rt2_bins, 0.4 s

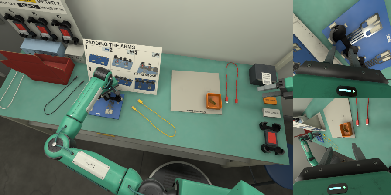R 599 -190 226, 0 71 -70, 0 -70 -71, 59. L 531 580 31, -1 0 -100, -73 68 1, 39. Base. Camera 145 271 996, 38 9 -92, 20 -98 -1

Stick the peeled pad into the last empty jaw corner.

0 128 128 128 128 128 128 117 130 130 128 128 128 128 164 128 128 128
